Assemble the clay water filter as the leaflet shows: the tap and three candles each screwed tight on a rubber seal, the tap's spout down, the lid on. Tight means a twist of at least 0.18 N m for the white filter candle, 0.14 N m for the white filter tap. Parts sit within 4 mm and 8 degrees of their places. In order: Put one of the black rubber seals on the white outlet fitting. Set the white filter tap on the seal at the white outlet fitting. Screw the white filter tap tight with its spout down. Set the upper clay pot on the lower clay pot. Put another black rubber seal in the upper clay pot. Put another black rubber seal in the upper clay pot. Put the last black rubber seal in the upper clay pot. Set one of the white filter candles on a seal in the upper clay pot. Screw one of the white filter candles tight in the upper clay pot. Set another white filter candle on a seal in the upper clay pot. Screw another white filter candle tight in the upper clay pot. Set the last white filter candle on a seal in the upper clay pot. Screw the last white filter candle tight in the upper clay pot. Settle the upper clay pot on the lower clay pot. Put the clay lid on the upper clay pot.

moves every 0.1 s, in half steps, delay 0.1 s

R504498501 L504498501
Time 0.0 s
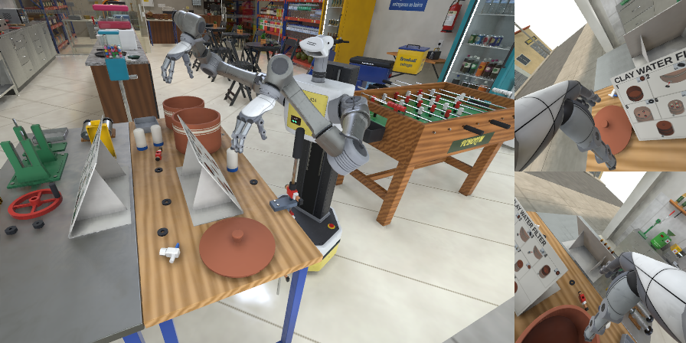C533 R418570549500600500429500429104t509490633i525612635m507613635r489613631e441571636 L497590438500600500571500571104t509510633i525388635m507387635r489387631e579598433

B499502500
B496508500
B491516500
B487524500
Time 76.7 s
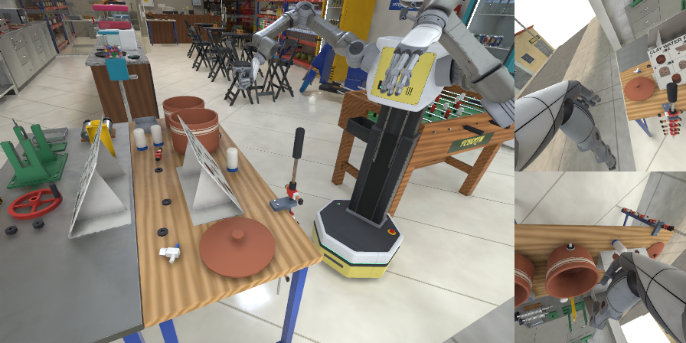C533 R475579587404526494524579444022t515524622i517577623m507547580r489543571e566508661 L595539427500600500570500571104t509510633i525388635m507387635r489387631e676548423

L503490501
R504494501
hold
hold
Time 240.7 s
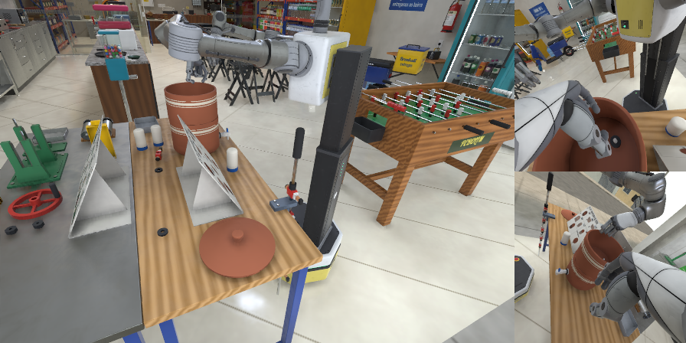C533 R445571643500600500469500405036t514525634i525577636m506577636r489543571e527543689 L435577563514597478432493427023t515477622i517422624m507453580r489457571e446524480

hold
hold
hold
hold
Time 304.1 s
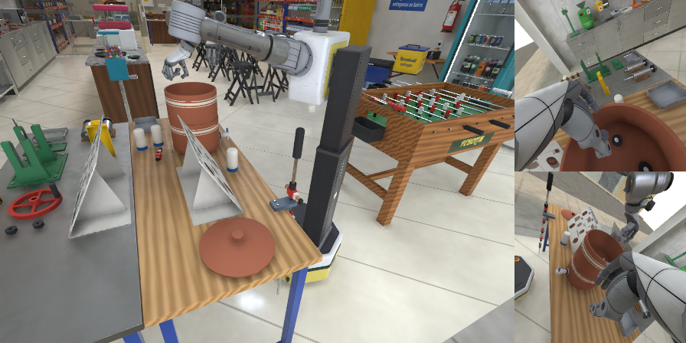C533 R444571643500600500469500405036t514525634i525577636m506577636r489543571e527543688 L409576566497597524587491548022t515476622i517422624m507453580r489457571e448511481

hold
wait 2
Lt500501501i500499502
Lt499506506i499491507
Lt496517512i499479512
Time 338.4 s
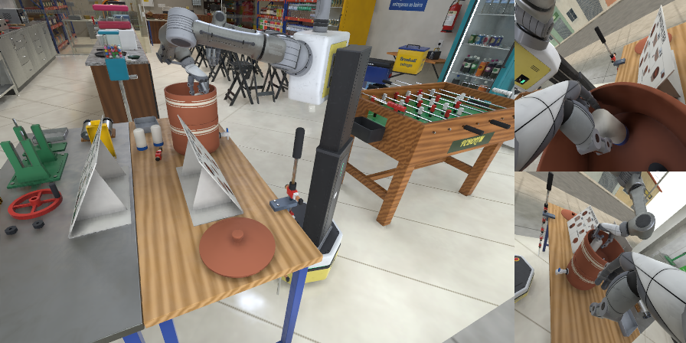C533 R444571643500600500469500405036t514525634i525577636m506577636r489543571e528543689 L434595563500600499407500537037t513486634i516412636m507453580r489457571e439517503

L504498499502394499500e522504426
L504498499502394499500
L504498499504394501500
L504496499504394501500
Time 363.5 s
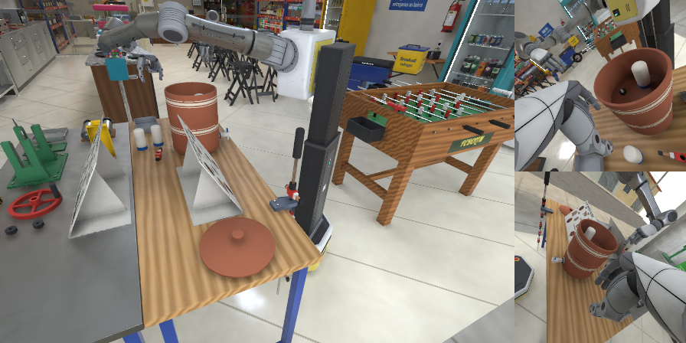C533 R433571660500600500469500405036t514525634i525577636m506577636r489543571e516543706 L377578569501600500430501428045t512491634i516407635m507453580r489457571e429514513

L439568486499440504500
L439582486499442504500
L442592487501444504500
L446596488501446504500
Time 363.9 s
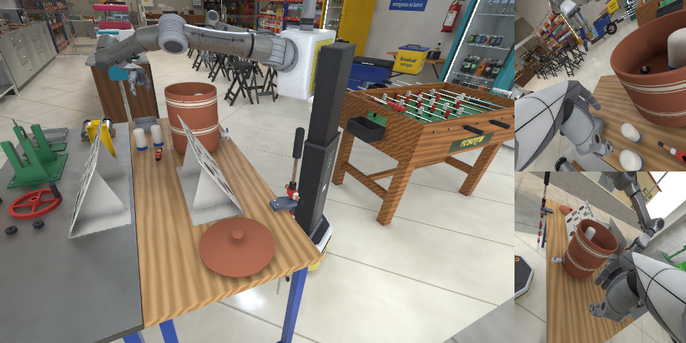C533 R433571660500600500469500405036t514525634i525577636m506577636r489543571e516543706 L363594566502600500469501405045t512491634i516407635m507453580r489457571e428523511

L458600490499448504500
L470598494499450504500e496550499
L484588497499458504500e499536498
L498572501499468504500
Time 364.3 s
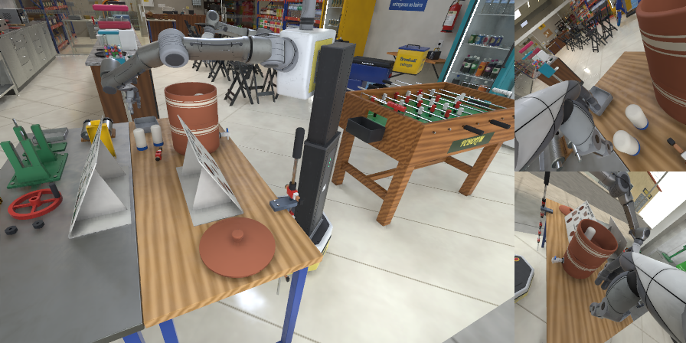C533 R432571660500600500469500405036t514525634i525577636m506577636r489543571e516543706 L353615564502600500507500400045t512491634i516407635m507453580r489457571e427534510

L504550501499480504500
L505526502499488503500
L505512502
L505504502501500502500
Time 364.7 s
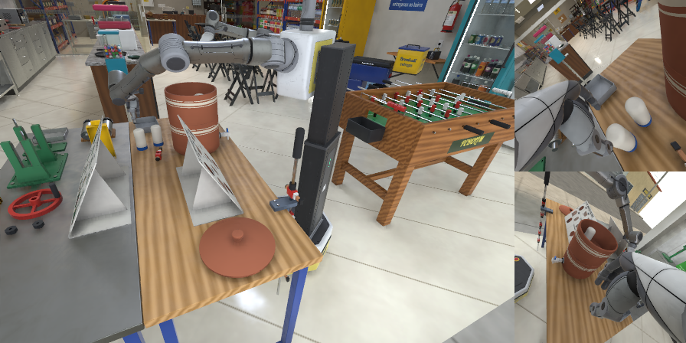C533 R433571660500600500469500405036t514525634i525577636m506577636r489543571e516543706 L353625564501600500522500402045t512491634i516407635m507453580r489457571e428538508

hold
hold
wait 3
L505496502
hold
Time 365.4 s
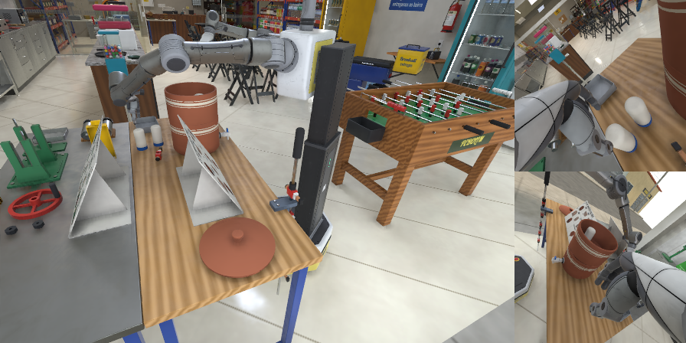C533 R433571660500600500469500405036t514525634i525577636m506577636r489543571e516543706 L353626564500600500521500402045t512491634i516407635m507453580r489457571e428539508

hold
hold
L501504496
L499514492
L500532489
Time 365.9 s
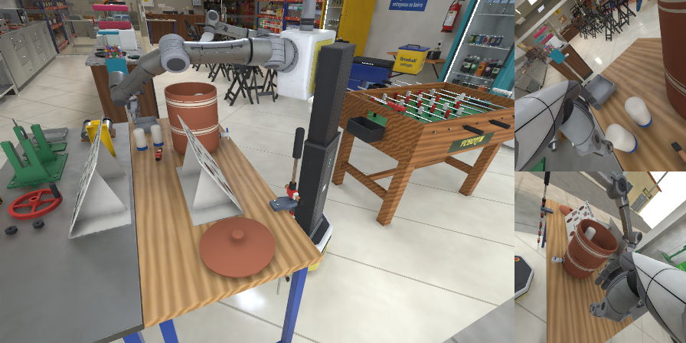C533 R433571660500600500469500405036t514525634i525577636m506577636r489543571e516543706 L353626564500600500521500402045t512491634i516407635m507453580r489457571e428539508

L500544489
L502550495
L504548501
L504540501
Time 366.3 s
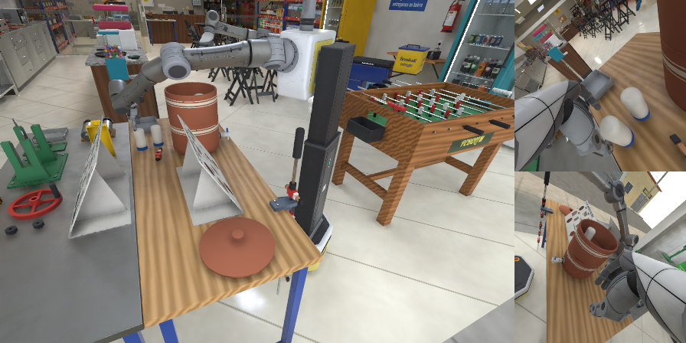C533 R433571660500600500469500405036t514525634i525577636m506577636r489543571e516543706 L352635562501600500521500402045t512491634i516407635m507453580r489457571e427547510

L504532501
L504520501
L504512501
L504504501
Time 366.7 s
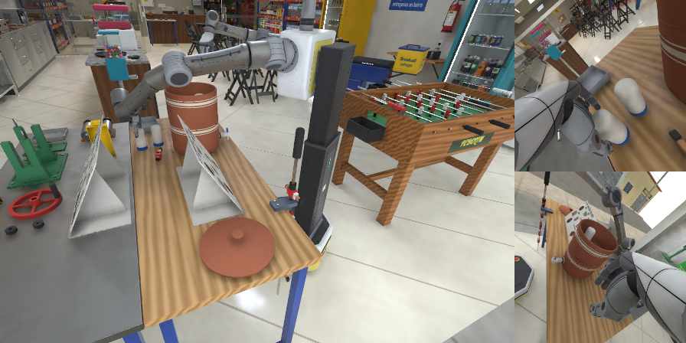C533 R433571660500600500469500405036t514525634i525577636m506577636r489543571e516543706 L352643562500600500521500402045t512491634i516407635m507453580r489457571e427553512

hold
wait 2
Lt500498500i500503500
Lt501496500i500505500
hold
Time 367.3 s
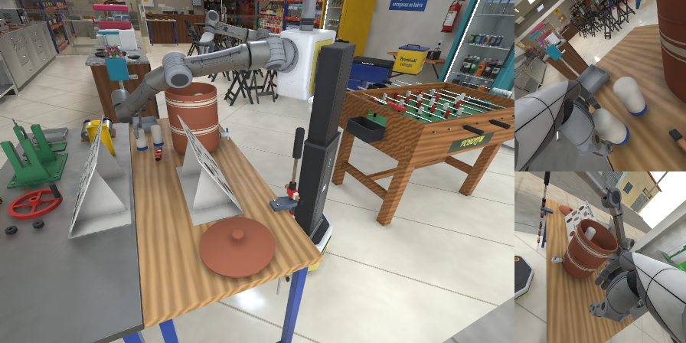C533 R433571660500600500469500405036t514525634i525577636m506577636r489543571e516543706 L352644562500600500521500402044t512491634i516408635m507453580r489457571e427554512

Li500505500
Lt501497500i500505500
Li500505500
Lt501497500i500505500
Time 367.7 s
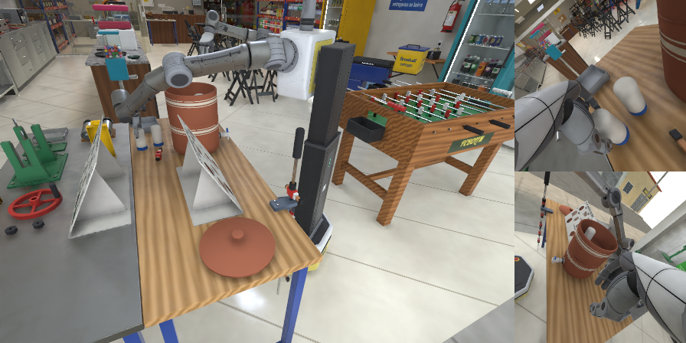C533 R433571660500600500469500405036t514525634i525577636m506577636r489543571e516543706 L352644562500600500521500402037t512487634i516414635m507453580r489457571e427554512

Li500505500
Lt500498500i500505500
Lt501498500i500499500
Lt501497500
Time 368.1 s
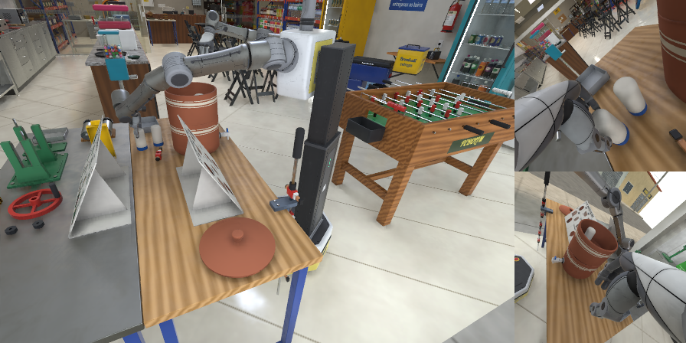C533 R433571660500600500469500405036t514525634i525577636m506577636r489543571e516543706 L352644562500600500521500402032t513484634i516419636m507453580r489457571e427554512

Lt501496501
Lt501496501
Lt500497500i500504500
Lt501487498i501514498m500500497r500500498
Lt501478495i502524495r500500497
Lt502475494i503526494m500500496r500500497
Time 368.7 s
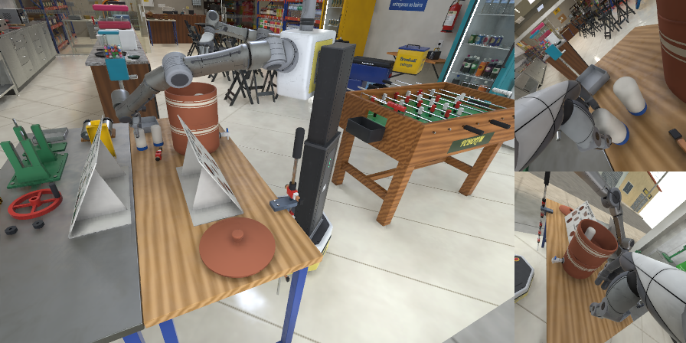C533 R433571660500600500470500405036t514525634i525577636m506577636r489543571e516543706 L352644562500600500521500402029t513481634i516418636m507453580r489457571e427554512

Lt502473493i503527493m500500497r500500497
Lt502473493m500500497r500500497
Lt502474494m500500497r500500497
Lt502474494m500500497r500500497
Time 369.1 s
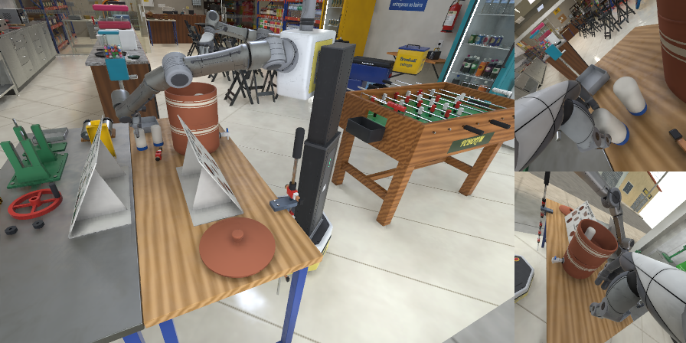C533 R433571660500600500469500405036t514525634i525577636m506577636r489543571e516543706 L352644562500600500521500402027t514479634i516419635m507453575r489457567e427554512

L504494501t502474493m500500497r500499497
L504490501t502473493m500500497r500499497
L504480501t502473493m500500497
L504466501t502474494m500500497r500499498
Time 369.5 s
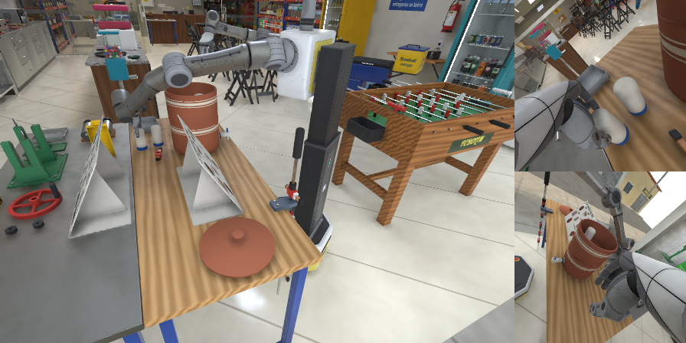C533 R432571660500600500469500405036t514525634i525577636m506577636r489543571e516543706 L352644562500600500521500402027t514479634i516419635m507453572r489456563e427553512

L504450501t502474494m500499498
L504432501t502474494m500499498r500499499
L503420501t502474493r500498499
L504414499t502474493
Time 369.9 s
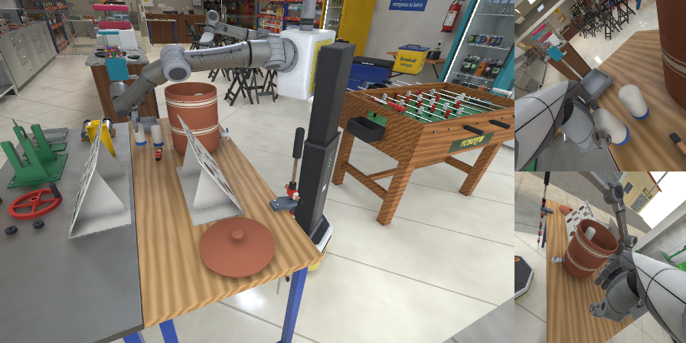C533 R433571660500600500469500405036t514525634i525577636m506577636r489543571e516543706 L352634562500600500521500402028t514480634i516419635m507452568r489455561e428546509

L504412499t501474493
L504410501t501474494
L505410502t501474494
L504410501t501474494
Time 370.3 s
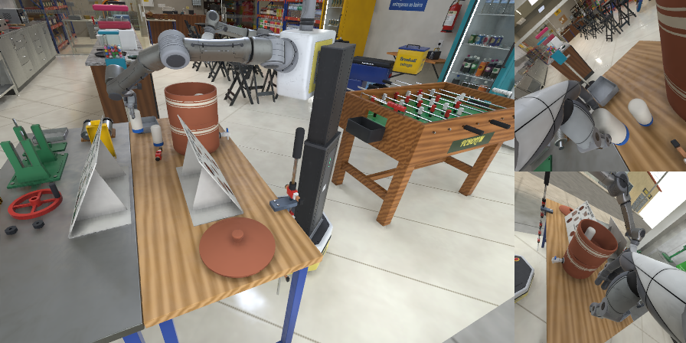C533 R433571660500600500469500405036t514525634i525577636m506577636r489543571e516543706 L352616562500600500521500402028t514480634i516419635m507452568r489453560e429533505

L506412500t501474494e504454505
L509410501500502500500t501474494
L520408503500506500500t501474494i504527493
L532406501500512500500t501473494
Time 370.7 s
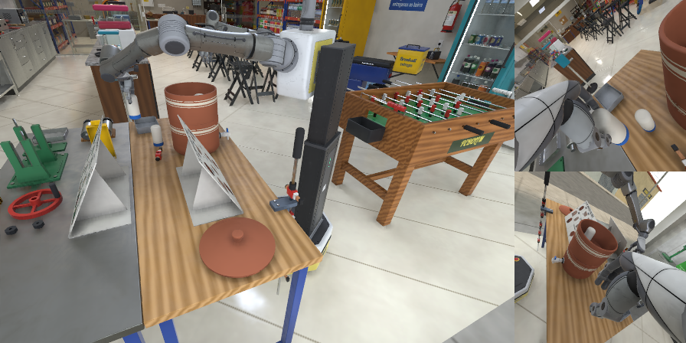C533 R432571660500600500469500405036t514525634i525577636m506577636r489543571e516543706 L353597562499600500521500402028t514480634i516419635m507452568r489453560e431522503

L546402502499518498500t501473494
L558402502499522498500t501473494
L567402503499524498500t501473493
L569402502499526498500t501473493
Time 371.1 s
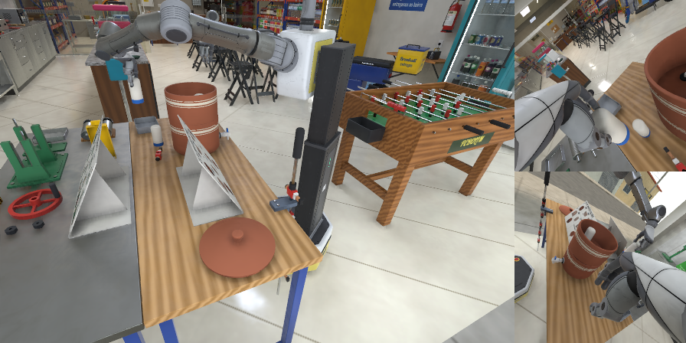C533 R432571660500600500470500405036t514525634i525577636m506577636r489543571e516543706 L361577562499600500509500400028t514480634i517419636m507452568r489453560e436511498

L572408504499528498500t501473493
L579424505499530498500t501473494
L589444506499534498500t501474494e520478484
L599466504499538498500t501474494e520484480
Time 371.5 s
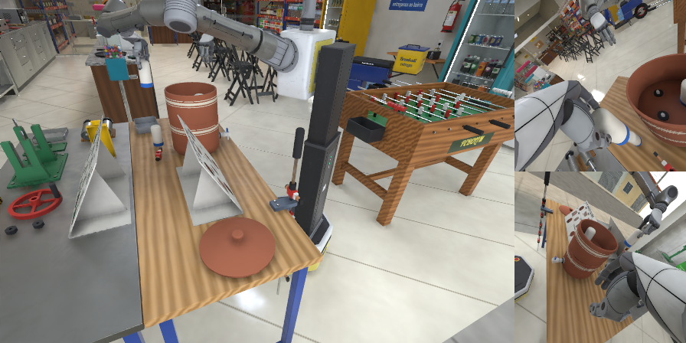C533 R433571660500600500470500405036t514525634i525577636m506577636r489543571e516543706 L377559563499600500489500401028t514480634i517419636m507452568r489453560e443504491

L606484506501542497500t501473493e518494479
L606496506501542497500t501473493e516498479
L593506504499536498500t501473494
L573516503499530496500t501474494
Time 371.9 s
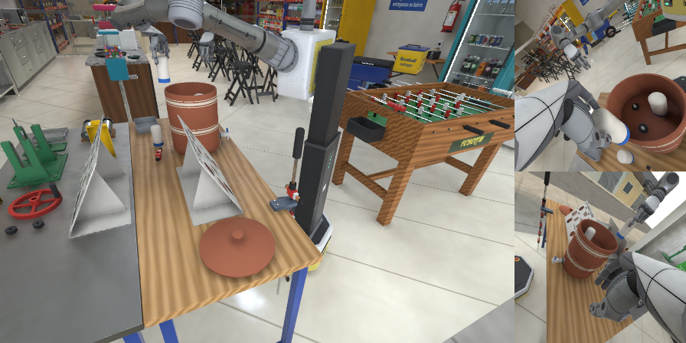C533 R433571660500600500470500405036t514525634i525577636m506577636r489543571e516543706 L398555563498600500460500408028t514480634i517419636m507452568r489453560e449502484

L551522505501520496500t501474494
L527524503501510497500t501473494
L511518500t501473494
L506508500t501473493
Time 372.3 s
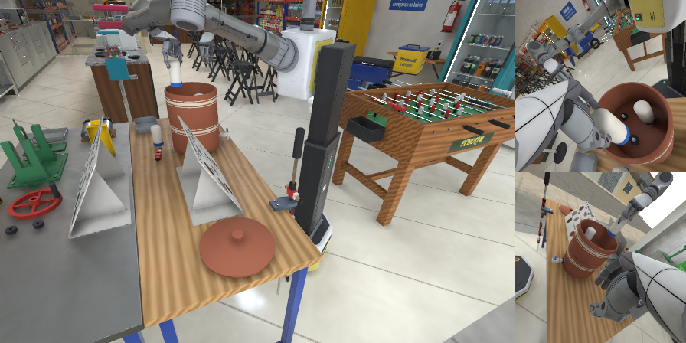C533 R433571660500600500470500405036t514525634i525577636m506577636r489543571e516543706 L409560564499600500447500415028t514480634i517419636m507452568r489453560e450503482

L505500502t501473493
Lt501473493
Lt501474494
Lt501474494
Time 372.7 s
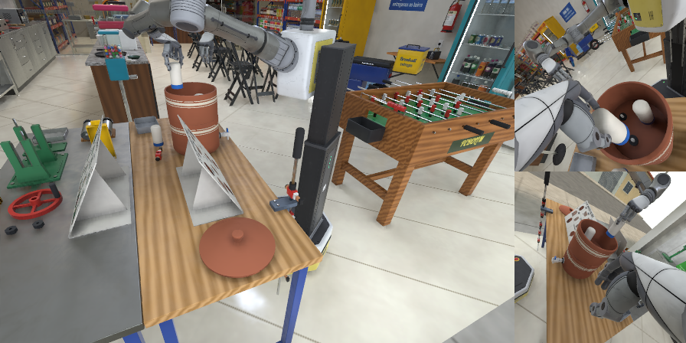C533 R433571660500600500469500405036t514525634i525577636m506577636r489543571e516543706 L409561564500600500447500416028t514480634i517419636m507452568r489453560e450503482

Lt501474494
Lt501474494
Lt501474494
L504506501t501474493
L505520502t501473493
